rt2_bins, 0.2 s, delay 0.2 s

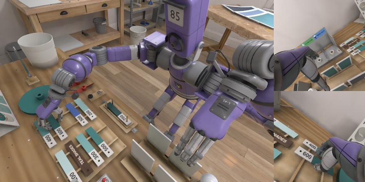R 709 -238 38, 2 0 -100, 100 -1 2, 32, tips 15 23 124, 24 70 125, 7 70 125, -10 40 66. L 499 249 299, 0 0 -100, -100 0 0, 96, tips 15 12 123, 21 -106 124, 4 -106 125, -13 -107 122. Base. Camera 741 256 632, -54 -46 -71, -69 72 7

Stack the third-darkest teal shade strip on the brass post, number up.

0 128 128 124 128 128 128 170 128 128 128 128 128 128 128 128 128 128 128 128 128 128 128 128 128 128 0 128 128 128 128 128 128 128 128 128 128 128 128 128 128 128
